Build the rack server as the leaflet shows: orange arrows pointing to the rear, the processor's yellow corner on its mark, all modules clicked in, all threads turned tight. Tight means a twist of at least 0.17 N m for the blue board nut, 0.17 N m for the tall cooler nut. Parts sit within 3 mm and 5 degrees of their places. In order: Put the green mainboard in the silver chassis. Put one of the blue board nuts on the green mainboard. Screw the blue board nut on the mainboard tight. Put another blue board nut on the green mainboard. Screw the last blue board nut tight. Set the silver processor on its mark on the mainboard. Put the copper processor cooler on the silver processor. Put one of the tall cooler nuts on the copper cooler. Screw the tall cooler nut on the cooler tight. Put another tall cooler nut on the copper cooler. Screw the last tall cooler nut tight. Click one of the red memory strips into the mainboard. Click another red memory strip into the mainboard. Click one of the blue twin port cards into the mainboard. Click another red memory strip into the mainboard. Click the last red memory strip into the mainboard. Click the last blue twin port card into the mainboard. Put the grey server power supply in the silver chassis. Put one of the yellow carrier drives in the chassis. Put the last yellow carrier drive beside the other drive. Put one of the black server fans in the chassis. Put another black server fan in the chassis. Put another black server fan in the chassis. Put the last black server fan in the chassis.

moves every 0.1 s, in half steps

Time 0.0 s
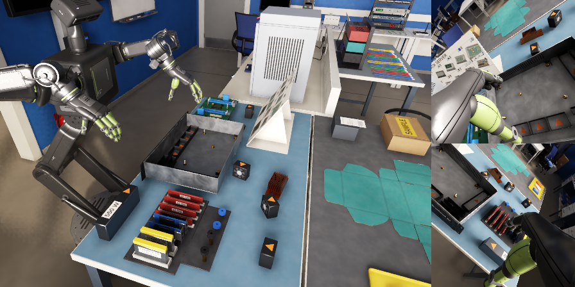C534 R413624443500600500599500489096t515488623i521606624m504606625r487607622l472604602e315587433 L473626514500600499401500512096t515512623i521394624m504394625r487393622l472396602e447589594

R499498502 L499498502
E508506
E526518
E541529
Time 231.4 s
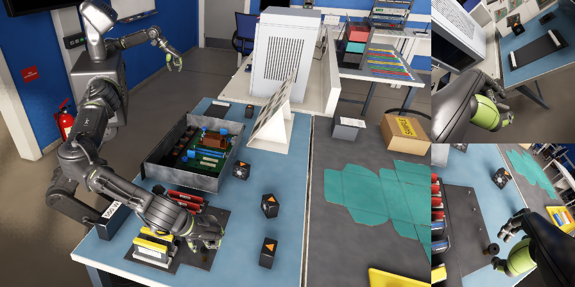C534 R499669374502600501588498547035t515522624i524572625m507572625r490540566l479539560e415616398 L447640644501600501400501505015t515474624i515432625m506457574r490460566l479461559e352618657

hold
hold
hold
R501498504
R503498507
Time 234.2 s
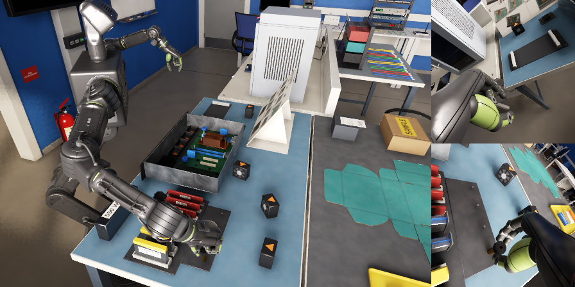C534 R499675374502600501588498548020t515529625i524563625m507563626r490540566l479539560e417616398 L446640644501600501400501504015t515474624i515432625m506457574r490460566l479461559e352618657

Rt500507499i499499500m500497499r500500499l500500499
Rt501514496i499498499m500494498r500500497l500500497
Rt501512497m500495498l501500497
Rt501511497i499496498m500495498r500500497
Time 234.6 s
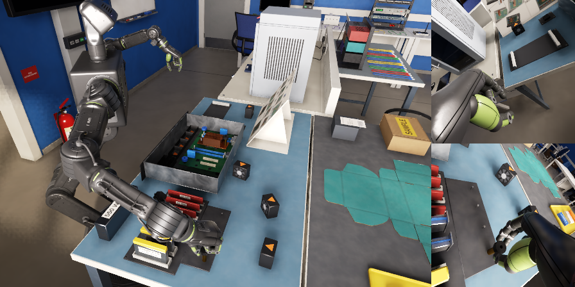C534 R499675374502600501588498548017t515531624i524564625m506563625r490540564l479539557e417616398 L446640644501600501400501504015t515474624i515432625m506457574r490460566l479461559e352618657

Ri499494498m500494497r500500497l501501498
Rl500500498
Rt501511497r500500497l500500498
Rt501512497m500494498r500500497l500500498
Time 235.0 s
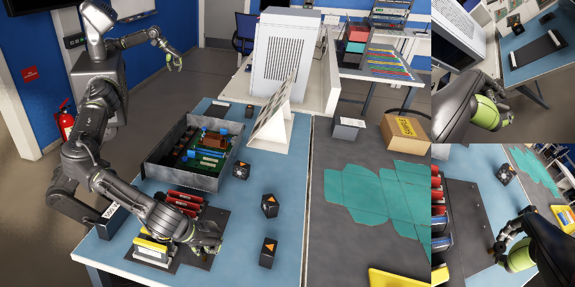C534 R499675374502600501588498548017t515531624i523563625m506562625r490540561l479540555e417616398 L446640644501600501400501504015t515474624i515432625m506457574r490460566l479461559e352618657

R502496502l500501498
R502490502r500501497l500501498
R501480504t500513496i499494498l500501498
R499472514500494500500
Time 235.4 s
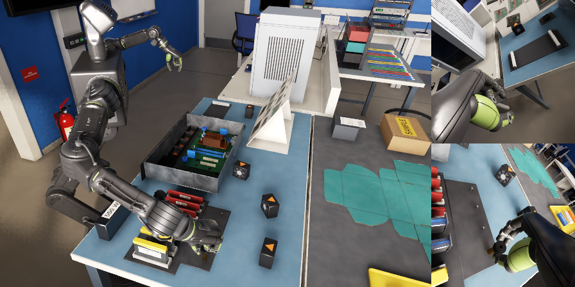C534 R499673374502600501588498548017t516531624i523564625m507562625r491541558l479541552e416616398 L446640644501600501400501504015t515474624i515432625m506457574r490460566l479461559e352618657

R497468534500488500500r499501499l500501499
R497466559500478500500i499493498m499493497l500501499
R496468581500470500500t501514496r499501499
R495470597502464502500
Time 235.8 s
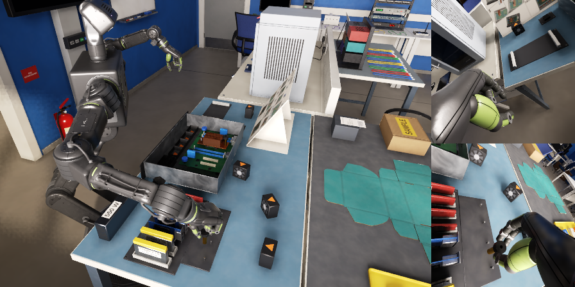C534 R498667386502600501579498561017t515531624i523563625m506562625r490542557l478542551e413617398 L446640644501600501400501504015t515474624i515432625m506457574r490460566l479461559e352618657

R493472605500460502500t501515495m500492497r500502499
R493472607500458500500
R493472607502460500500i499492498m500493498e506504501
R495472607502460500500
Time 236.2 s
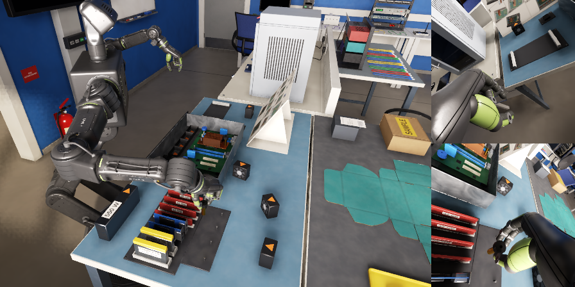C534 R497661409501600500557499582016t515532624i524564625m506562625r490543556l478542551e412617398 L446640644501600501400501504015t515474624i515432625m506457574r490460566l479461559e352618657

R495472607502458500500
R495472607502458500500
R495472607500460500500
R495476607500460500500
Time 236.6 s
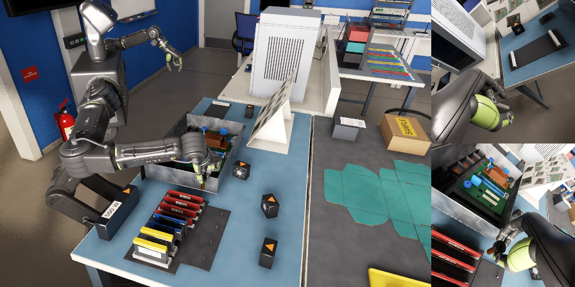C534 R495655432501600500529499596016t515532624i524564625m506562625r490543556l478542551e418614398 L446640644501600501400501504015t515474624i515432625m506457574r490460566l479461559e352618657

R494480609502458500500
R493488607502458500500
R492494609502458500500
R494500609502458500500
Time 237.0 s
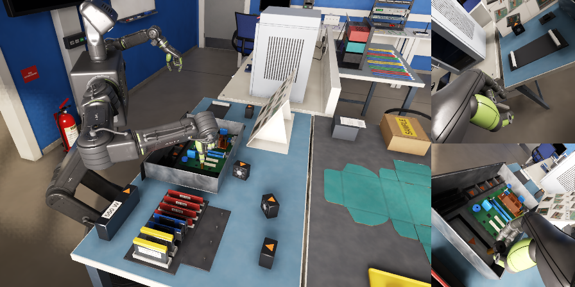C534 R493653456500600501498499600016t515532624i524564625m506562625r490543556l478542551e430610401 L447640644501600501400501504015t515474624i515432625m506457574r490460566l479461559e352618657

R494502609500458500500e573468532
R494502609500458498500e577468540
R492500609502458498500e579470548
R492504609502458500500e582474557
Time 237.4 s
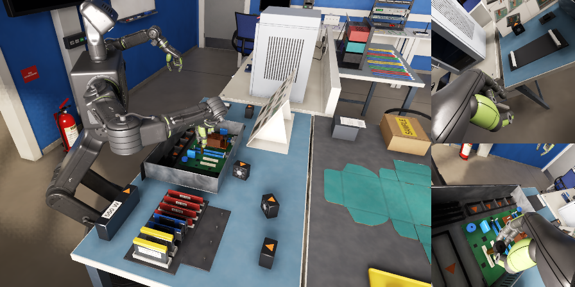C534 R492653480500600501466499594016t515532624i524564625m506562625r490543556l478542551e447603410 L447640645501600501400501504015t515474624i515432625m506457574r490460566l479461559e352618657

R492502609500460500500e583478568
R492502609502460500500e583484578
R493502607502458500500e578486585
R491502605502458498500e572490592
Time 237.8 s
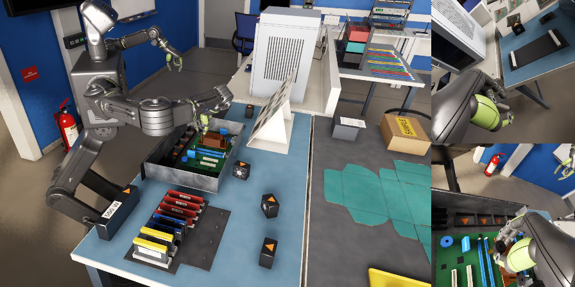C534 R490654504499600501438499578016t515532624i524564625m506562625r490543556l478542551e465599427 L447640645501600501400501504015t515474624i515432625m506457574r490460566l479461559e352618657

R491504598500462498500e561492593
R493504580500468498500
R494506556502478500500
R497514532502488500500
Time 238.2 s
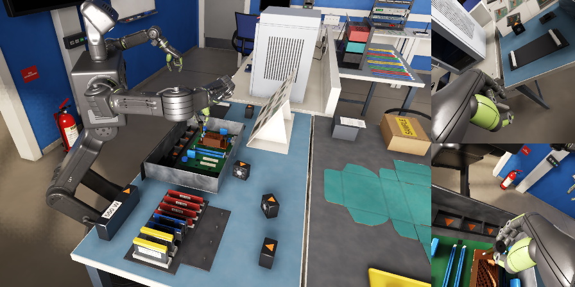C534 R489656522499600501421499561016t515532624i524564625m506562625r490543556l478542551e476598444 L447641645501600501400501504015t515474624i515432625m506457574r490460566l479461559e352618657

R498524510
R498528500
R498526498
R498516498
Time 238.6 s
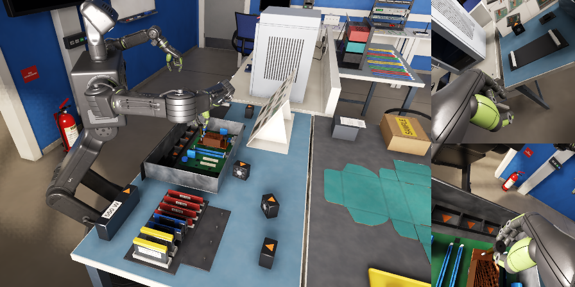C534 R489662524499600502420498560016t515532624i524564625m506562625r490543556l478542551e477602447 L447640645501600501400501505015t515474624i515432625m506457574r490460566l479461559e352618657

R498506498
hold
R498498498500498500500
hold
